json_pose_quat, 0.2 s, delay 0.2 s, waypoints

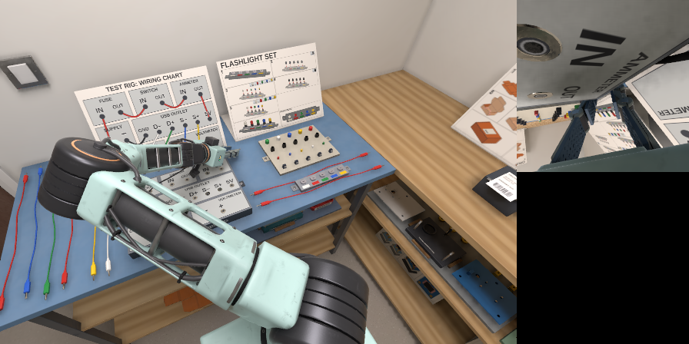R 664 -84 22, 47 -64 -61, 81 59 0, 24. Base. Camera -8 103 684, 61 -27 -75, -41 -91 0
{"arm": {"position": [0.664, -0.084, 0.022], "rotation": [0.396, 0.406, 0.799, -0.202], "gripper": 0.024}, "base": [0.000, 0.000, 0.000]}

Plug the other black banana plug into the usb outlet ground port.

{"arm": {"position": [0.666, -0.086, 0.019], "rotation": [0.397, 0.401, 0.801, -0.197], "gripper": 0.023}, "base": [0.000, 0.001, 0.000]}
